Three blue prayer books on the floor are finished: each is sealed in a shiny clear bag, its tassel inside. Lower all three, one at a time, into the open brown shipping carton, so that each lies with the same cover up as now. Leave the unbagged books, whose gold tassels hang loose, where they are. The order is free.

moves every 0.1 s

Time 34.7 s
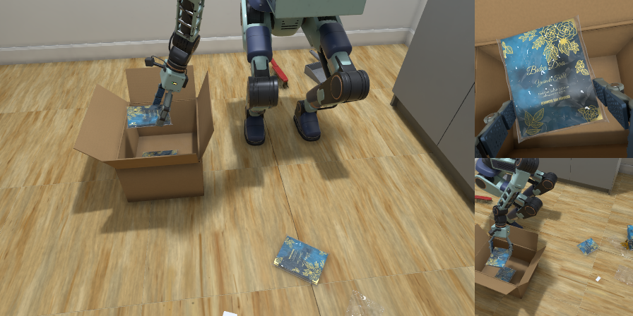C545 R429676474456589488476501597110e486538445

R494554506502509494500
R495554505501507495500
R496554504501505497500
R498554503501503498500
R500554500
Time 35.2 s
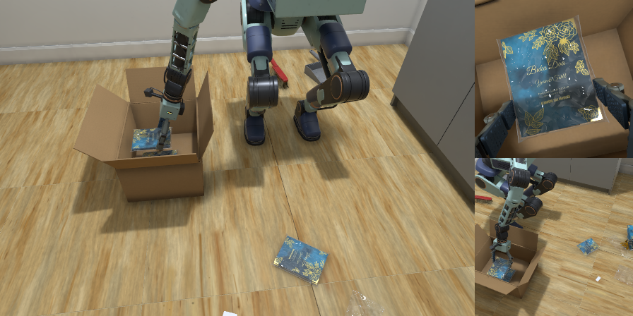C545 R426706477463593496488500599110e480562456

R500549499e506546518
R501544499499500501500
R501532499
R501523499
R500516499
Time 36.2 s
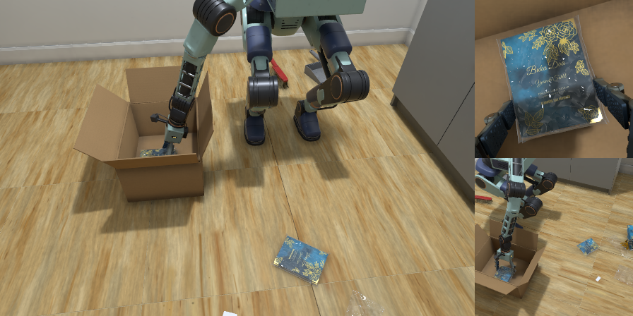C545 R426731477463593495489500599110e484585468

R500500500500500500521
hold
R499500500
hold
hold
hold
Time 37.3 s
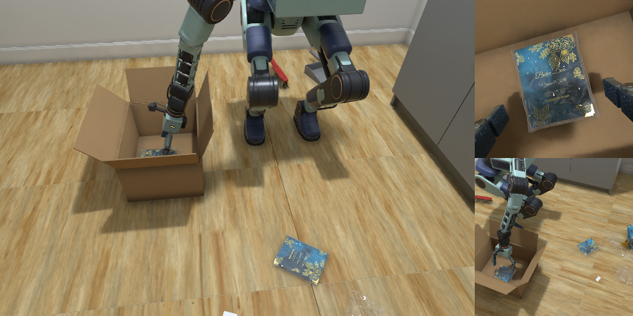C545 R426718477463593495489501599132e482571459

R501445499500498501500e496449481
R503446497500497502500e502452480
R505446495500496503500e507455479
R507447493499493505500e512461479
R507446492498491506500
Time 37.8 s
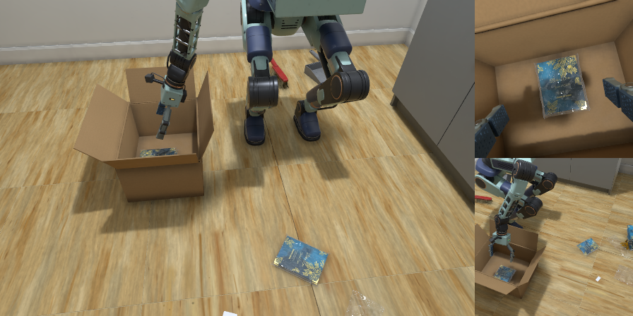C545 R428685475457590491481501598132e484546447

R510448490498491506500
R513448486498490507500
R517452479498488507500
R521460472498486506460e526474481
R526469465498485505460e528480482
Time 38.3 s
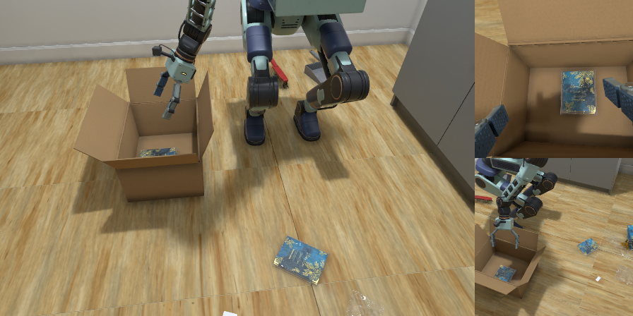C545 R435661467450584480464501593132e497529436

R530477460498485504460e531484481
R532485457498485504460e531489482
R533492455497486503460e531494483
R533497455498487501460
R533499454498486501464
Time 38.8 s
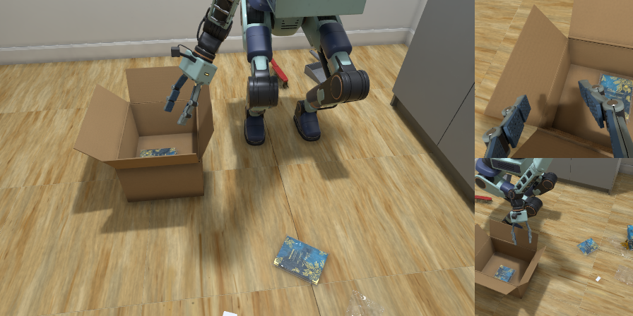C545 R454651442453580462438501579068e514523426

R533500455498486501500
R533501456498487501500e528497490
R533500455498487501500e529495491
R533500455498487501500e528498493
R534501454499486501500e529498494
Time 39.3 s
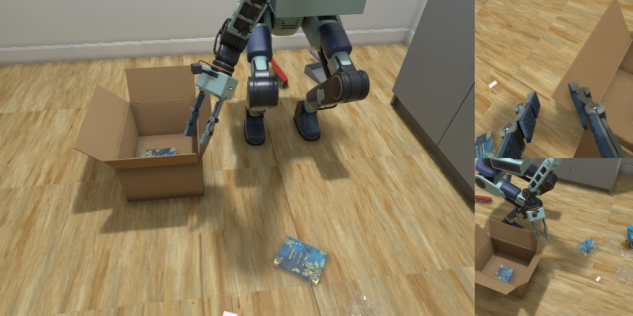C545 R473651417463577449420501561046e531522421

R534502456499486501500e527498495
R536505458499486501500e524501496
R536509459500485501500
R538513461501484501500
R539517465501483501500
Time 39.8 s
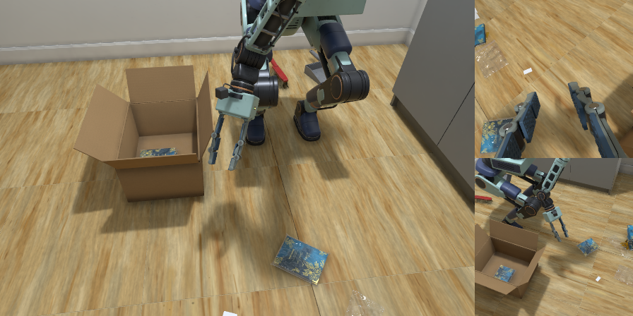C545 R493655394476577441407499536046e546523418

R540522469502483500500
R539525472503482500500
R540530476504482501500e511522498
R538533481504483501500e510522498
R538536484505482500500
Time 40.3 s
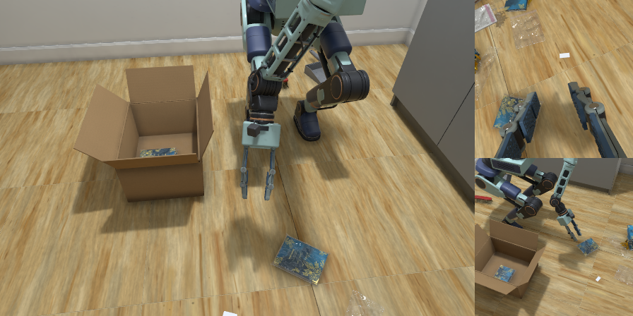C545 R515670380495580441400497504046e554534417

R538539487506482500500
R536540491506483501500
R536540492506483501500
R536541492507483501500
R537541492507482501500
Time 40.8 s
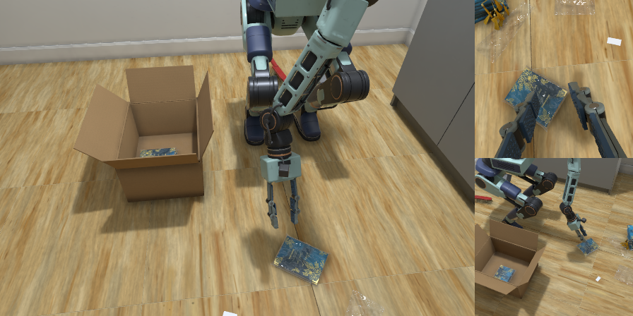C545 R535692374512587452405497470046e559551417

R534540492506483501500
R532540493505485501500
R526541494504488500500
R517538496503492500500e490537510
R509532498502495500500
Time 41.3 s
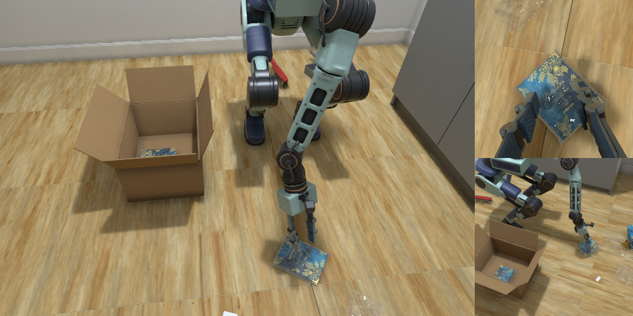C545 R551715371522591466416500446046e557571422

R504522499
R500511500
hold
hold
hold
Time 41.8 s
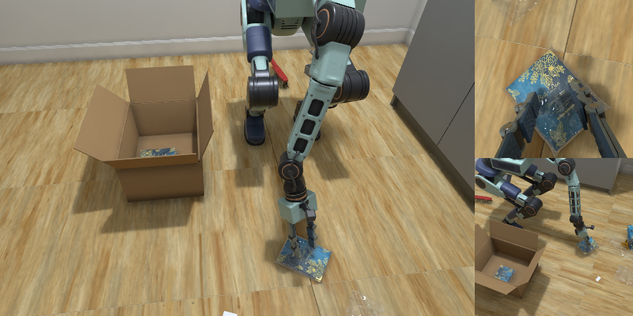C545 R552721370523591466417500445046e555577425

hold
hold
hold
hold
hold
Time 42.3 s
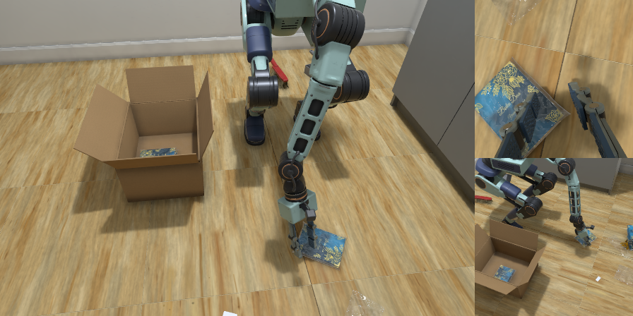C545 R552721370523591466417500445046e555577425

R505500503500497501500
R511499506501494501500
R517498509501490501500
R521498512502487501500
R524499513502486501500
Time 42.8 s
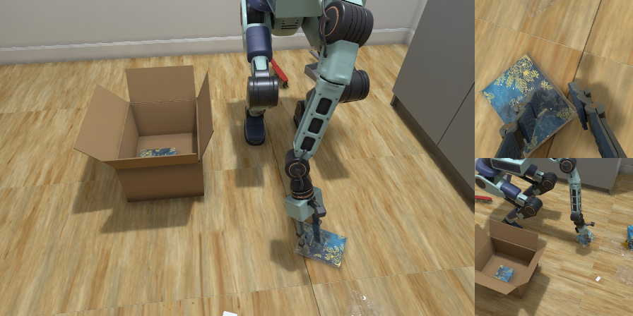C545 R559720374525592471425500433046e560576424

R522499511502487501500
R517500509501490501500
R512501506501493501500
R506502504
hold
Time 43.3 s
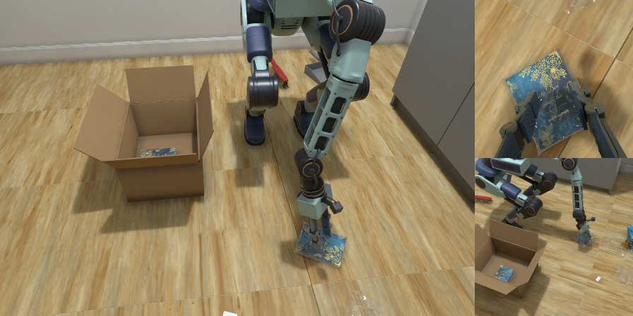C545 R567721379528593477437500422046e566575425

hold
hold
R499502501500498500540
R497504502501497501540
R496504503501497502540
R497504503501497501540
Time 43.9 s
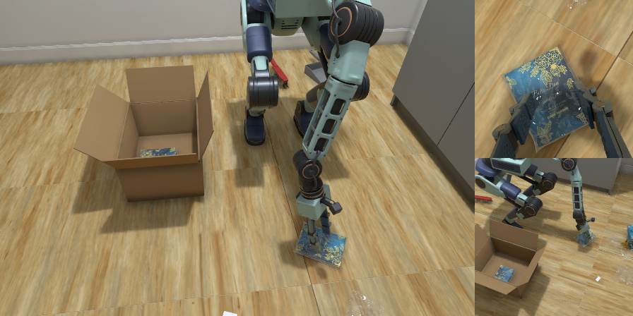C545 R566722380527594479440500420065e566576425

R498505503501497501540
R497505503501497501540
R497504503500497501540
R497505503500497502531
R498505503501497502500
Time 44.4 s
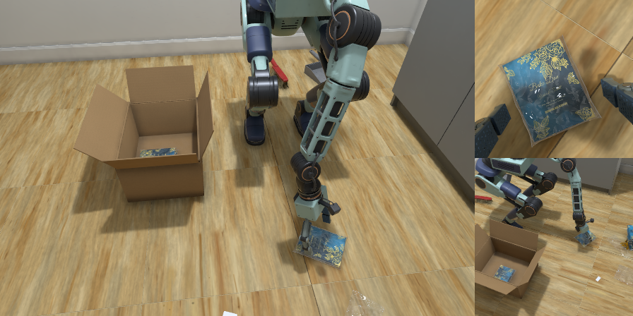C545 R564724381526595482445499417135e565579427

R498505503501497501500
R497504503501497501500
R497504503501498501500
R497505503501497501500
R497505503500497501500
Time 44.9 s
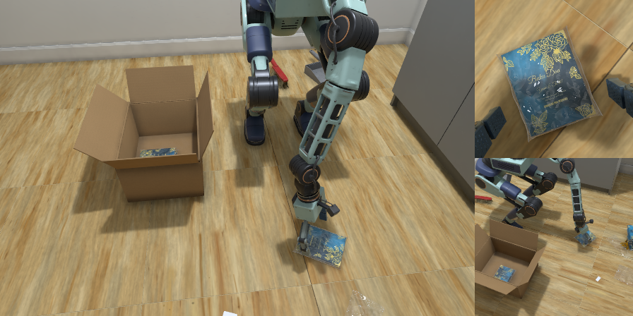C545 R563727383525596485450500414138e565582428

R498504503500497502500
R497505503501497502500
R497505503501497501500
R497505503501497501500
R497506503501497501500
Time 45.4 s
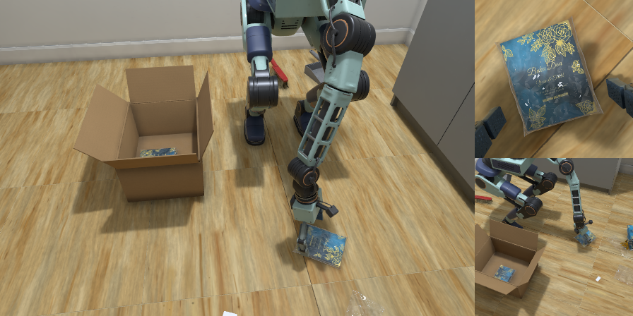C545 R561730385523597488455500411138e565585430

R498507503500497501500
R498511504501498501500e492510506
R499514503501498501500e478509504
R499509500500499501500e478504500
hold
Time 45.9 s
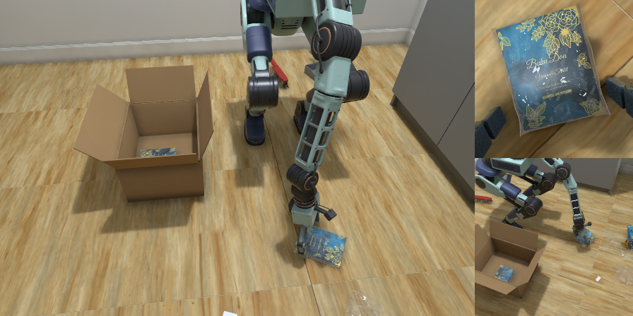C545 R560735386522597490458500409138e558590432

hold
R500500501500500500461
R500500500
hold
hold
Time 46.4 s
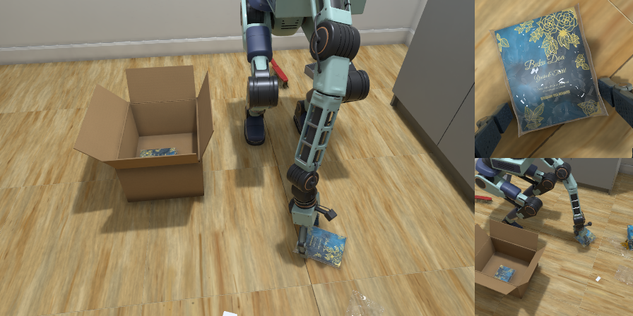C545 R560735386522597490458500409116e558589432

hold
hold
hold
R500493500
R500485500
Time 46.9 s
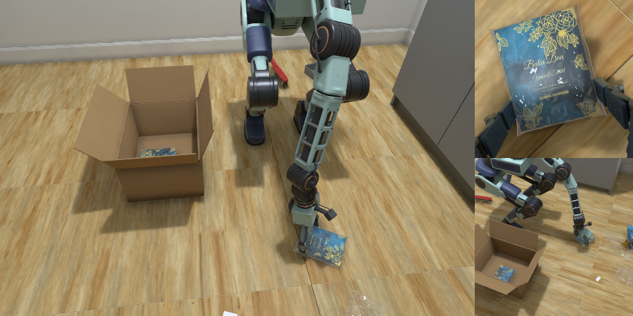C545 R560734386522597490458500409110e558588431

R500475499
R500469501
R500472500
R500480500
R500490501
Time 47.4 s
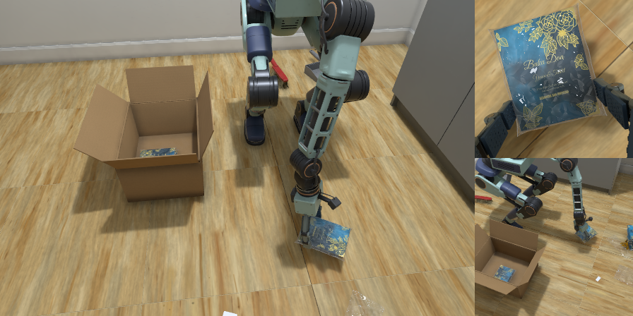C545 R560721386522597490458500409110e559571422

hold
hold
hold
R496492500498503499500
R490483500497507498500
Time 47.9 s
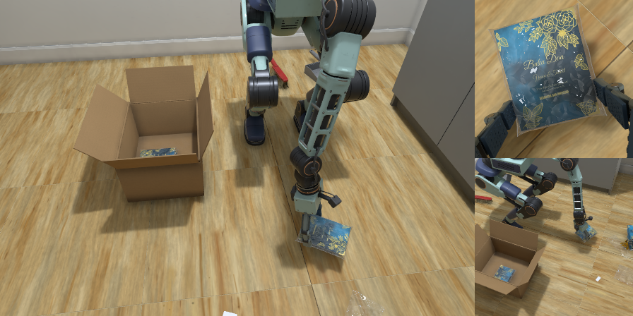C545 R560720386522597490458500409110e557569421

R482473501496511496500
R478466503495513495500e470462492
R476461504494515495500e495464493
R474460503494516496500e515470494
R473460502494517496500e522476496
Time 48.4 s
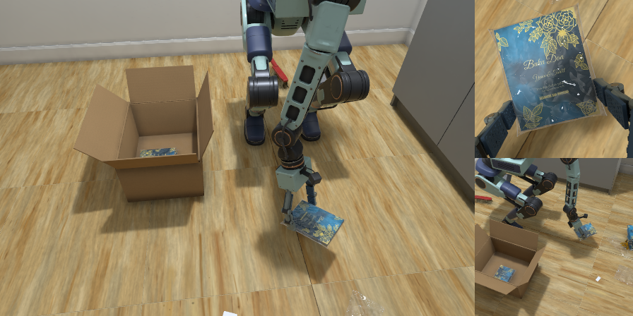C545 R548701387524593473435494424110e550551417

R473460502494517496500e524479499
R473460501494516496500e524482500
R473460501494516496500e525487501
R474461502493517496500e525492502
R474460501493517496500e515488501
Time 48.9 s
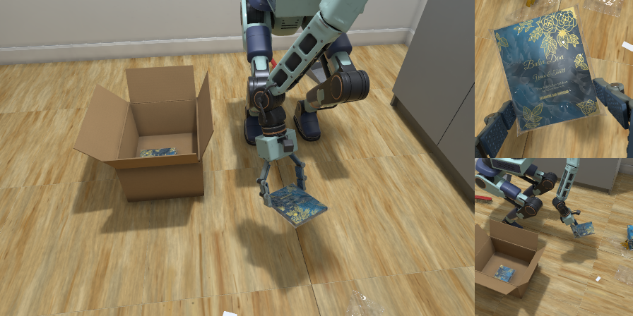C545 R533678388519587455414493450110e562541417

R473461503494516496500
R472462506494516496500
R471465508494517496500
R470469511495517496500
R469471514495517496500
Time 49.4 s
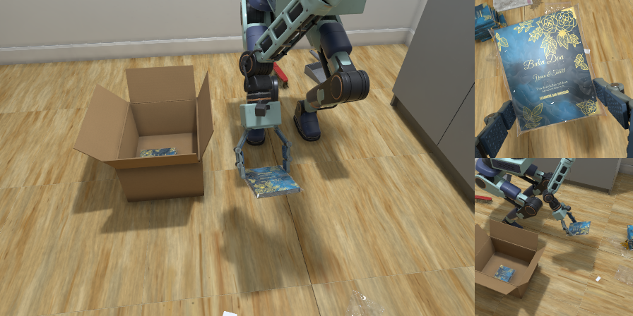C545 R517658392508580441402495480110e557529417

R468473517496517497500
R466476521497518498500
R466480524497518498500
R464484528498518498500
R462487532499518498500
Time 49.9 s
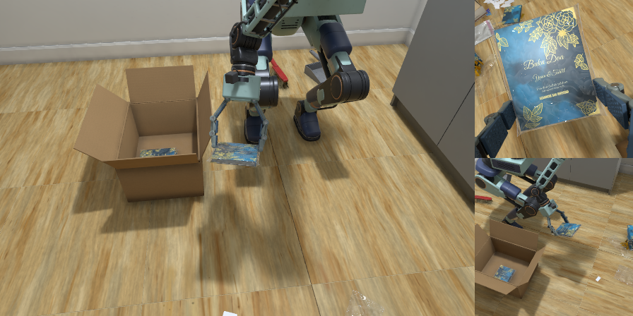C545 R498646404491577437401500514110e546521419

R462491536499517498500
R463495538500517499500
R462497540501517500500e470502506
R463499540502517499500
R464500541502516499500
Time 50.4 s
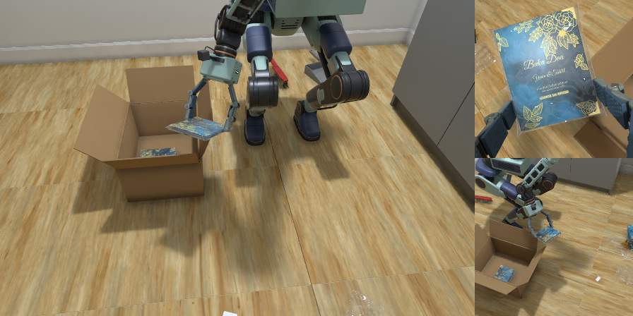C545 R477643425473578443411502546110e529521421

R464500540502516499500
R463500540502516500500
R464500540502516500500
R464501541502517499500e472501512
R464503541502517499500e468498516
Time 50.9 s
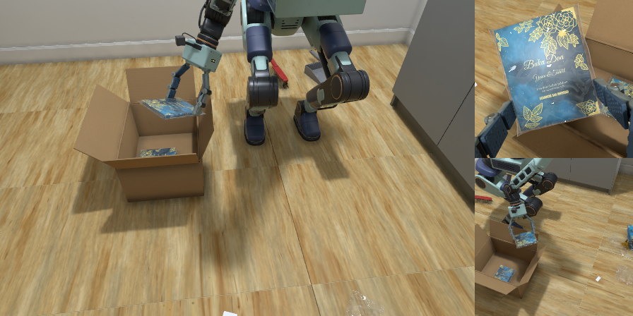C545 R456644448459580456429502571110e514523427

R465508540503517498500e467497519
R466514538503517497500e469501518
R468521534503517495500
R471528531504517494500
R476536526504516493500
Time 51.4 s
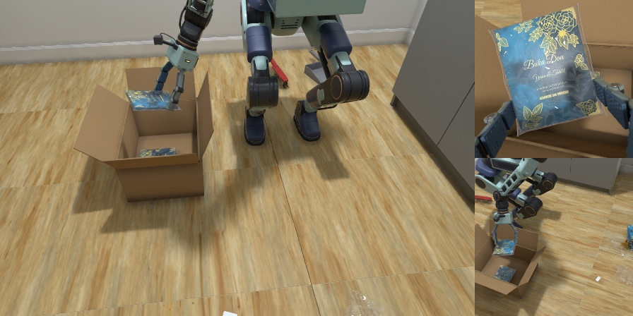C545 R438654467455586475456502590110e496526437

R481543520504514492500
R485549514504513491500
R490551509504512490500
R492552507504511490500
R493552506503509491500
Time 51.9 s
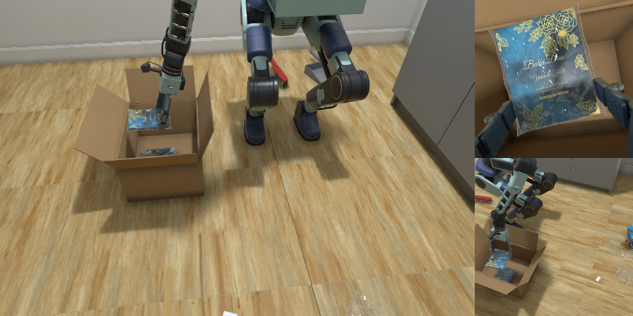C545 R430681475468594492479501598110e483539448

R494551505502507493500e476531534
R496551504501506495500e479535536
R497553502500504497500e487542532
R498551500500501499500
R500547500500500500500
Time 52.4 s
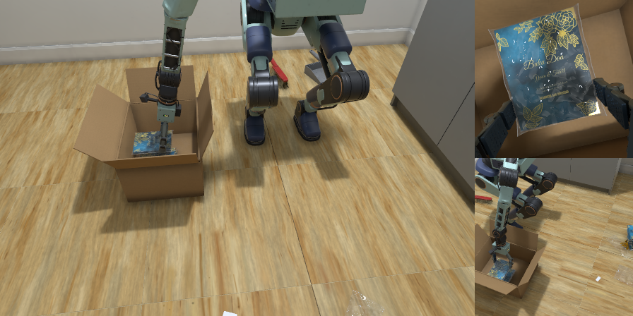C545 R427707477476597497489500599110e473560468

R501542499
R501531499
R501522499
R500516498
R499514499
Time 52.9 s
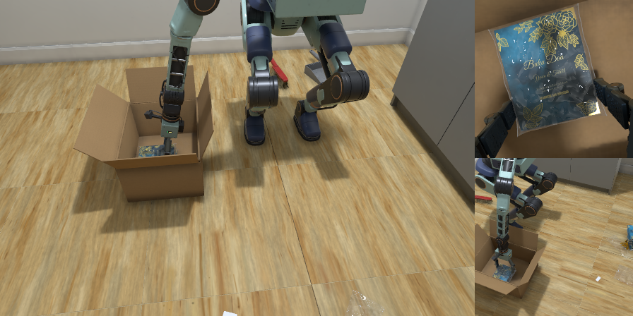C545 R428726477476597498489500599110e474576478

hold
hold
R501503500
hold
hold
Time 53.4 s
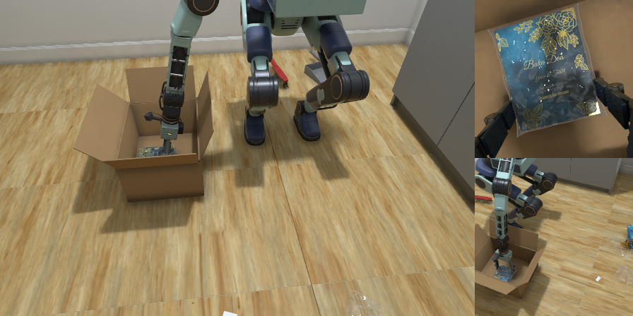C545 R427728477476597497489500599110e473577482

R500500500
hold
hold
hold
R500500500
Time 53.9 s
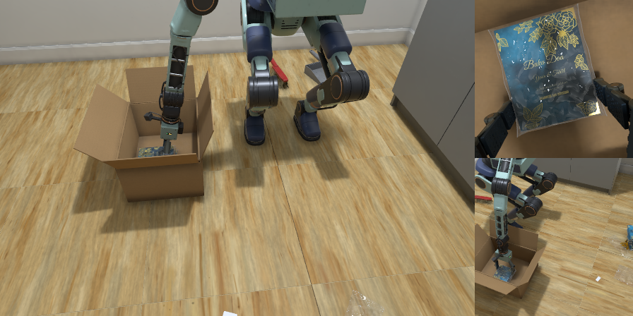C545 R427728477476597497489500599110e473577482

hold
hold
hold
R501500500500500500521
R501501500
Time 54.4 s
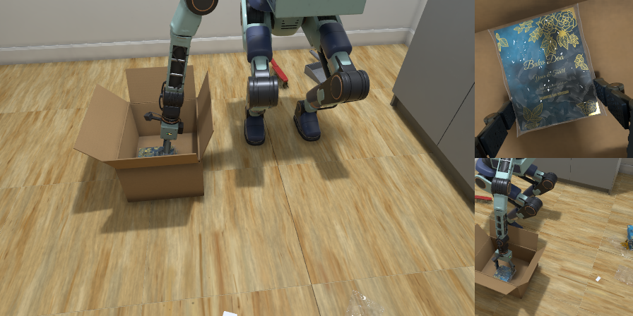C545 R427728477476597497489500599113e473577482

R502502500
R502502501
hold
hold
R500498499
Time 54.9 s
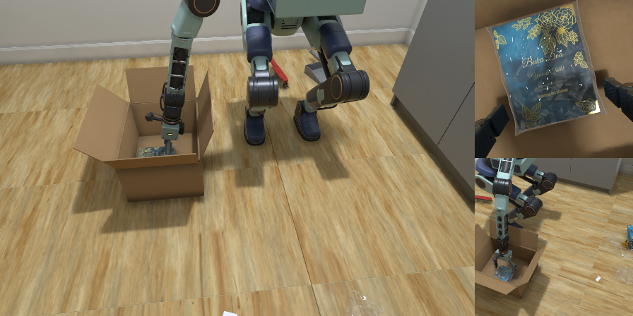C545 R427728477476597497489500599132e474578481

R500490499
R500480500
R500467500
R499455501
R499450500
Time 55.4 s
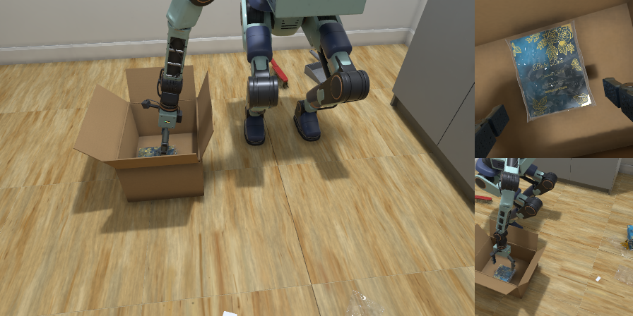C545 R427714477475597497489501599132e475565467

R501449501500500501507
R502449501500500505500
R501449500500500508500
R500449499499500512500
R499450500499500515500
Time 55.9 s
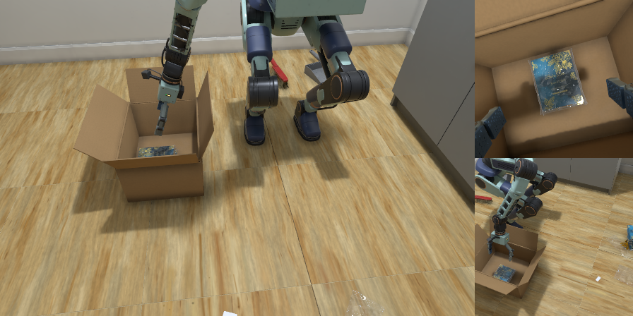C545 R427683477460592495489501599138e485546447

R498452500499500517500
R498454500499500517500e536496469
R498455500499500518500e534498474
R499455500498500518500e534502477
R499457500499500517500
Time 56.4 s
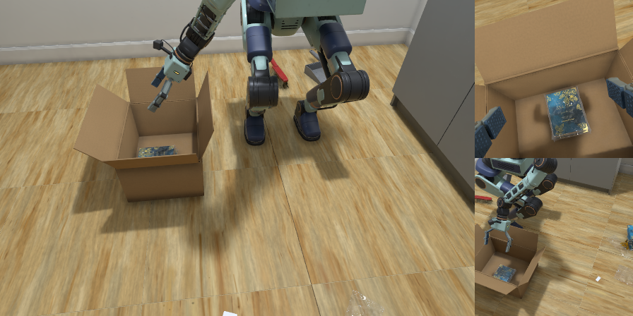C545 R426657477433574492489500599138e504543430

R499461500499500516500
R500470500499500513500
R501482501499500508500
R500492501500500504500
hold
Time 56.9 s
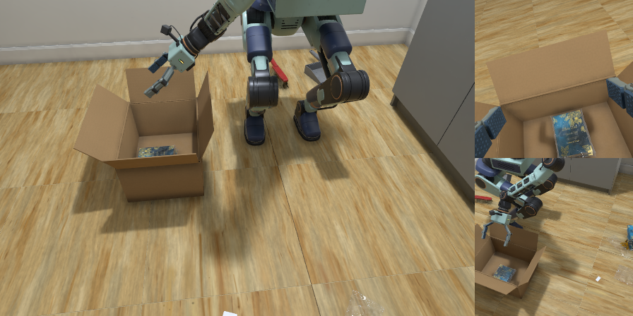C545 R426644477422562491489500599138e515545425

hold
hold
R501501499
hold
hold
hold
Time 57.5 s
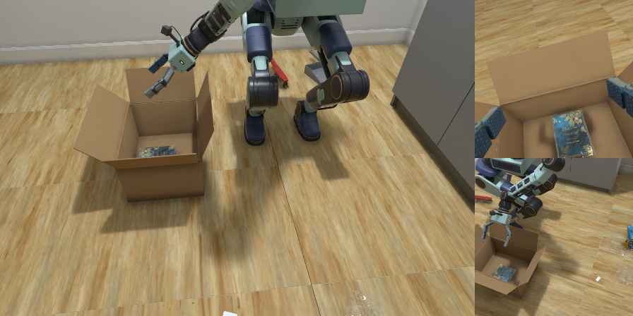C545 R426645477422562492489500599138e515546424

hold
hold
hold
hold
hold
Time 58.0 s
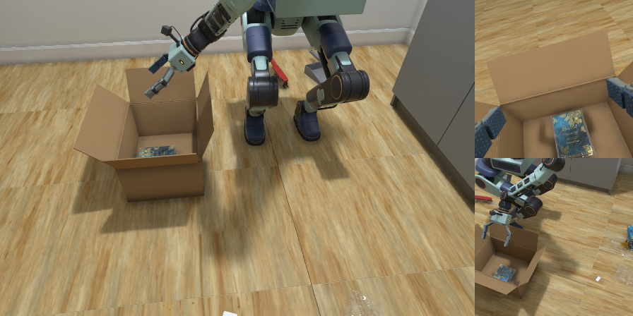C545 R426645477422562492489500599138e515546424

done
